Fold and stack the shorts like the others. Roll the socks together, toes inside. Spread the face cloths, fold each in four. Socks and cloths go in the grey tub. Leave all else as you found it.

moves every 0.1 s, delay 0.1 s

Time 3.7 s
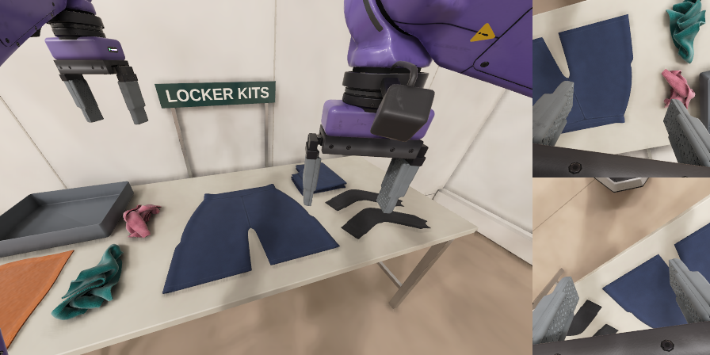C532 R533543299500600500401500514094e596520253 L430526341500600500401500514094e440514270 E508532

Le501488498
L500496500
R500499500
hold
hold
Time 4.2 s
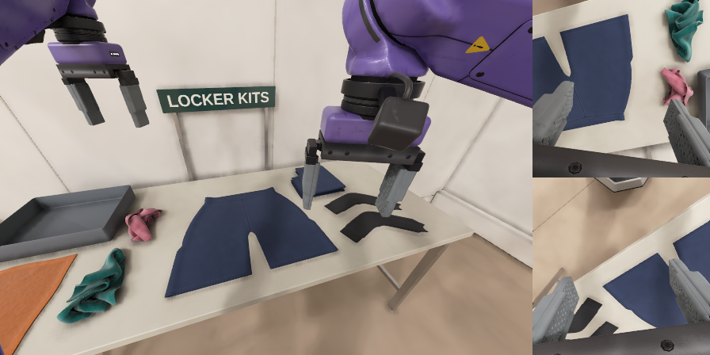C532 R533545299500600500401500513094e596522254 L430527341500600500401500514094e440515270 E508532

hold
E500512
E500535
E500559
E500567
E500553
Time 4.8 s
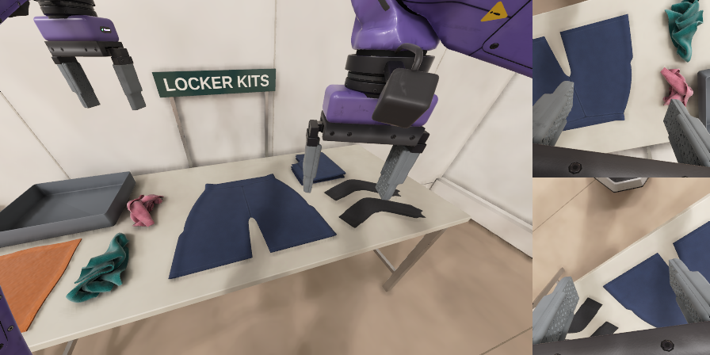C540 R534541300500600500401500514094e596518255 L430524342500600500401500514094e440512271 E508540

hold
hold
hold
hold
hold
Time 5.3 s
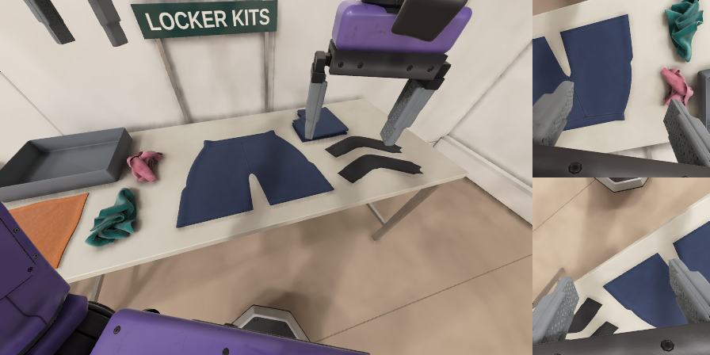C548 R534538302500600500401500514094e596515256 L430520344500600500401500514094e440509273 E508549

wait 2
E513499
E540495
E575491
E607487
E627484
E630484
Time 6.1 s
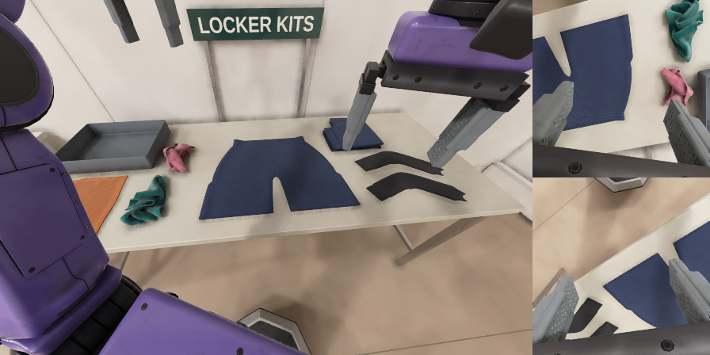C546 R554539290500600500409500542094e600516228 L468521361500600500410500543094e456510290 E526547

E615486
E584490
hold
hold
hold
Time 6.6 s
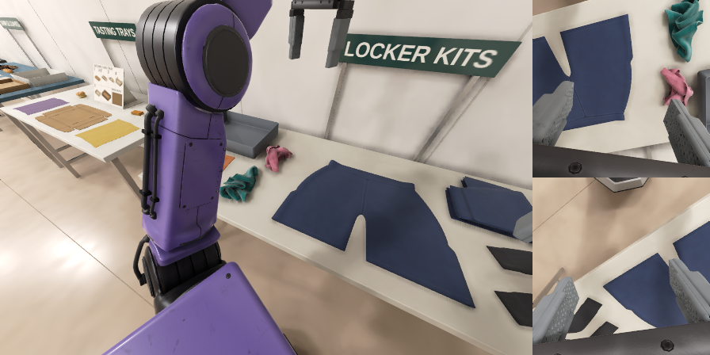C543 R577540260500600500440500580094e589517183 L534522363500600500440500580094e490511306 E554543

hold
hold
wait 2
E494503
E473512
E441528
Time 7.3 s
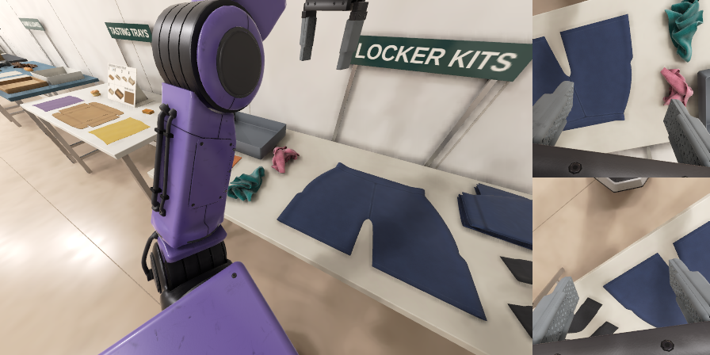C543 R576540261500600500439500579094e589517184 L533522363500600500439500579094e489511306 E553544

E405545
E377558
E361566
E360566
E375559
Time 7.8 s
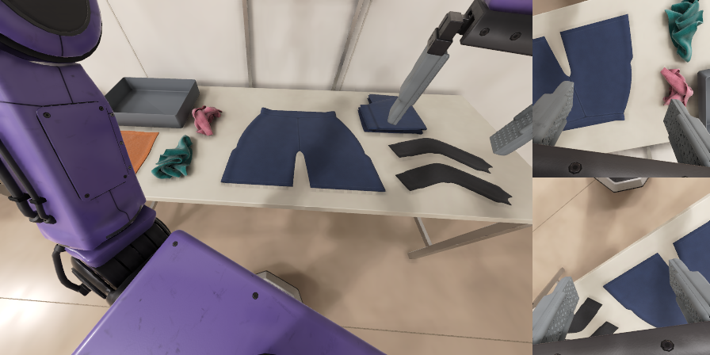C559 R547534298500600500405500533094e600512241 L454517359500600500406500533094e449505287 E519560

E405545
E442527
hold
hold
hold
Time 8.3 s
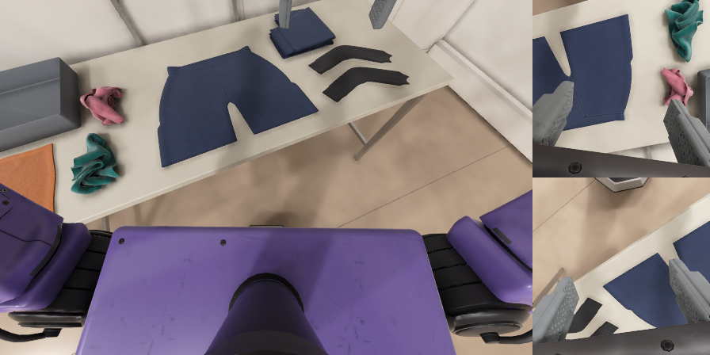C568 R523532310500600500400500500094e592509274 L415514338500600500400500500094e435503269 E500569

hold
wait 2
B501500499
B505500491
B511500477
L502501502 B519499461
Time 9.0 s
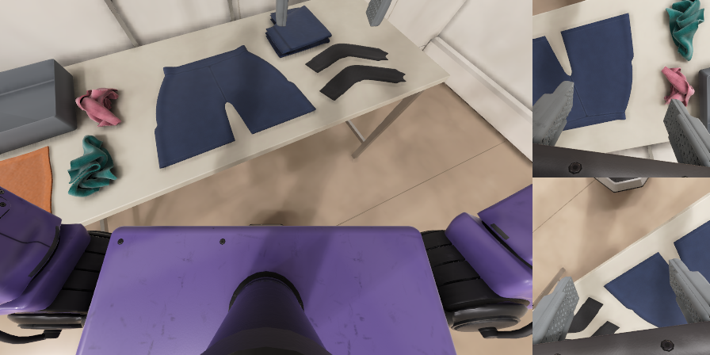C568 R523532311500600500400500500094e592509275 L415514338500600501400500500094e435503269 E500569

B527499447
R503501504 L504501505 B533498437
R503501503 B537498429
L502500502 B539497424
B540497424
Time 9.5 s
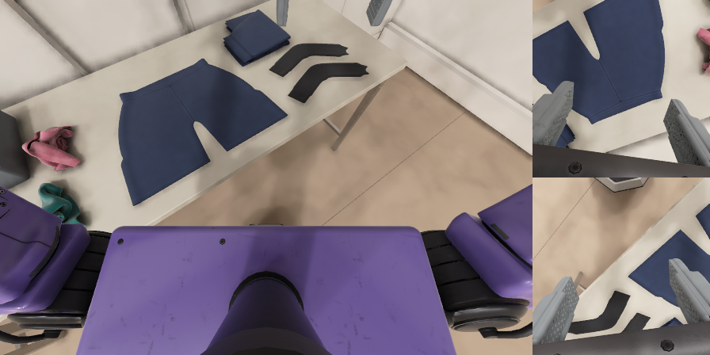C568 R523532311500600500400500500094e591509274 L415514338500600500400500500094e434503264 E500569

B538497426
B535498434
B530498443
B524499455
L498499497 B516499469
